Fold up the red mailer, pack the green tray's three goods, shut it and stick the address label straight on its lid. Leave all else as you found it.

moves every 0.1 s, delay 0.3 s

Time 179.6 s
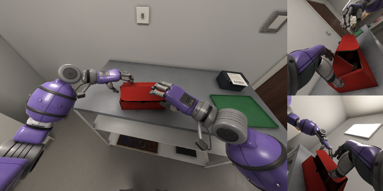C548 R514570309448564557441425531050t515514624i521579626m503579626r488580622e600588226 L478582339541587529415548477082t515502625i521405626m504405625r488404622e412579260 E500548

R478524504
R487515503
R496505501
hold
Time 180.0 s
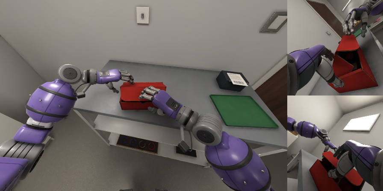C548 R504579310443564552447423537050t515514624i521579626m503579626r488580622e589595225 L478582339541587529415548477082t515502625i521405626m504405625r488404622e412579260 E500548

Rr499500500 Li501505500
R500502501
R501508505 L499503499
R501515509 L499503498
R501517513r500499500 L499503498i500504501
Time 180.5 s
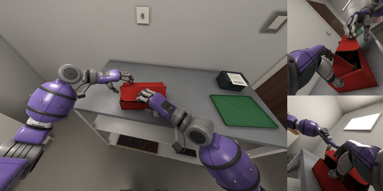C548 R502580310443564552447423536050t515514624i521579626m503579626r488580622e588595225 L478582339541587529415548477082t515502625i521405625m504405625r488404622e412579260 E500548

R500516515 L499503498
R500510511 Li500502500
Li501501500
Rr499501501 Li501500500
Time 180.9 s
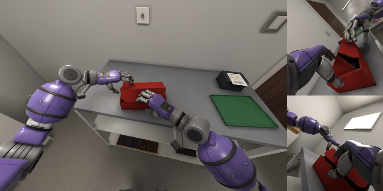C548 R503586314443563553447423536050t515514624i521579626m503579626r488579621e590594228 L478583339540587529415547477081t515502625i521407626m504405625r488404622e412580259 E500548

hold
R500500501499499500500 Li501500500
R500500505499497500500 L500501503500497500500i501500500
R502501509500495500500r499502500 L499501505500495500500i501499500
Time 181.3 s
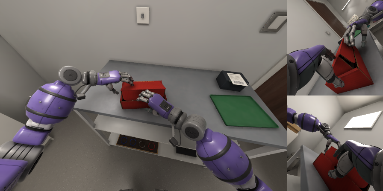C548 R503588316443563553447423536050t515514624i521579626m503579626r488579622e591594229 L477583338540587529415547477081t515502625i521407626m504405625r488404622e411580259 E500548

R502501508 L499500503
hold
Rr499502501 L500500500
hold
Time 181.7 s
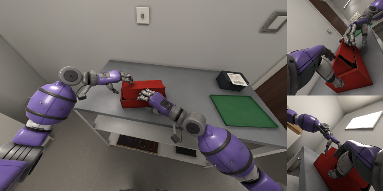C548 R503588318441563550446423534050t515514624i521579626m503579626r487579621e596589234 L477583340539587531416547473082t515502625i521405625m504405625r488404622e411580258 E500548

hold
R500500500r500502500
R500504500499499500500 L500504500500499500500
R501512500499497500500 L500510502500498500500
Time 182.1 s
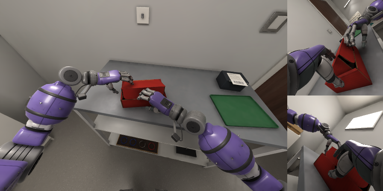C548 R503588318441563550446423534050t515514624i521579626m503579626r487580622e596589235 L477583340539587531416547473082t515502625i521405625m504405625r488404622e411580258 E500548

R505510494 L500512502500498501500i500501500
R509500484 L500510501
R517486487498499498500t500506500i500494500m501493500r500494500 L500512498500499501500i500503501
R530479506495498493500t500511500i500488500m501489500r500488500 L500518496i500504501
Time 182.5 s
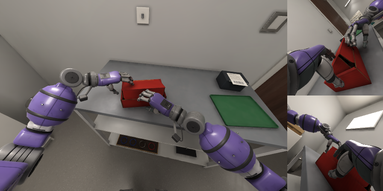C548 R504591317440564548445423533050t515514624i521579626m503579626r487581622e600586236 L477585340539587532417548471083t515502625i521402625m504405625r488404622e412581257 E500548

R539475523492497491500t500508499i499495499m500497499r500492500e527466523 L500521497i500505501
R541475529491498491500t500501500i500498500m500498500r500499500e523464526 L500520499i500506501
R541474529491498490500t500502500i500497500m500497500r500497500 L500506500i500506501
R542473529491498490500i500496500 L500487501499500501500
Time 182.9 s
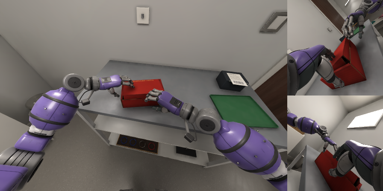C548 R516583318444572542438430536033t515523624i521570626m504571626r487572622e610576238 L477591339538587532417548471083t515502625i521402625m504405625r488404622e412583254 E500548

R542473529491498490500t500502500i500498500m500499500 L498475505497501504500t500495500i500507500m500506500r500504500
R541474529491498491500t501513497i500492498m500496498 L496475509493503509500t500490500i500509500m500511500r500510500
R532479522493498493500t500502500i500499500m500499500 L495479513490504512500t500489500i500511500m500512500r500511500
R515490510496499496500t500505499i500497499m500498499 L495484514490505513500t500489500i500511500m500512500r500511500
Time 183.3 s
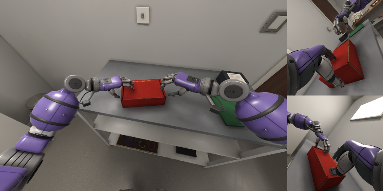C548 R532574328453582532429443542030t515524624i521568626m504568626r487570622e615565246 L477589339538587531417546470080t515502625i521408626m504404625r488404622e412583254 E500548

R503498502t499495502i500504501m500501501 L495486514490505513500t500490500i500511500m500512500r500511500
Rt500497501 L494486514490504513500t500490500i500507500m500511500r500512500
L495487514490504513500t500491500i500506500m500505500r500505500
Rt500499500 L495488514490504513500t500499500r500505500
